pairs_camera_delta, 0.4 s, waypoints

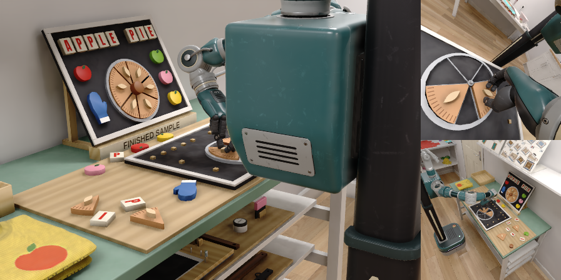R 37 13 1374, -1 97 26, 62 21 -76, 21, tips 15 29 124, 24 65 125, 6 65 125, -10 41 57, -22 41 52. Base. Camera 480, -2 -95 -30

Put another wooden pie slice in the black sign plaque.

position x=-9 y=-16 z=-26 rotation rx=+0.0 ry=-5.1 rz=-1.5 grip=+1 thumb thumb_x=+0 thumb_y=-1 thumb_z=+0 index index_x=+0 index_y=+1 index_z=+0 middle middle_x=+0 middle_y=+0 middle_z=+0 ring ring_x=+0 ring_y=-1 ring_z=+5 little little_x=+1 little_y=-1 little_z=+5 | base forward=+0 left=+0 turn_left=+0.0
